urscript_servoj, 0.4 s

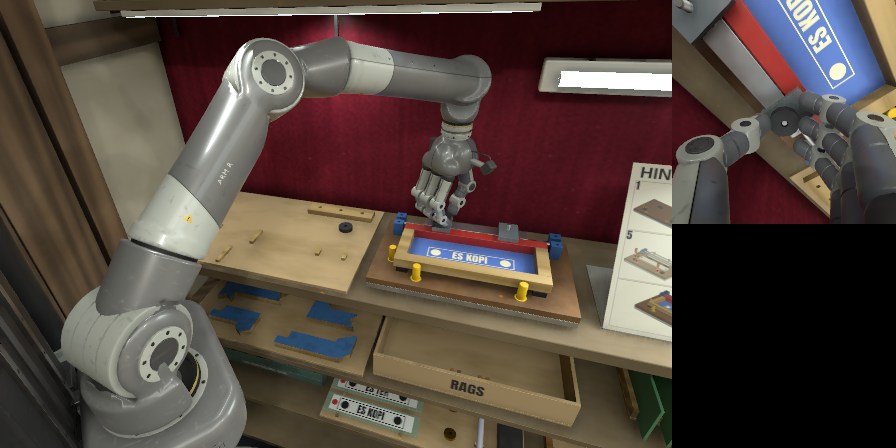R joints -29 46 -39 66 0 93 146, 715 101 102, -3 1 -100, -100 2 3, 30, tips 0 -27 176, 30 24 178, 0 26 179, -30 23 178. Torso joints 627. Camera 116 -448 582, 42 73 -54, 85 -52 -5
servoj([-0.5135, 0.8047, -0.6727, 1.1593, -0.0015, 1.6234, 2.5560])
rq_move(205)
set_thumb([0.000, -0.027, 0.176])
set_index([0.030, 0.024, 0.178])
set_middle([0.000, 0.026, 0.179])
set_ring([-0.030, 0.023, 0.178])
set_torso([0.627])

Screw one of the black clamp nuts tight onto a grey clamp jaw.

servoj([-0.5152, 0.8022, -0.6721, 1.1644, -0.0022, 1.6199, 2.5540])
rq_move(189)
set_thumb([0.000, -0.032, 0.177])
set_index([0.030, 0.029, 0.178])
set_middle([0.000, 0.032, 0.179])
set_ring([-0.030, 0.028, 0.178])
